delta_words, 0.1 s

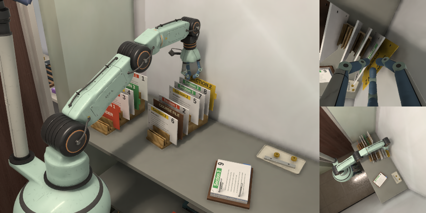R 152 691 1398, 8 99 8, 72 -11 68, 17, tips 0 -17 146, 15 8 146, -14 9 146. Base. Camera 949, 0 53 85, 100 0 0

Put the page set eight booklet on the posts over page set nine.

R down 6 near 1 tipaway 0 open 1t500501500i500500500m500500500
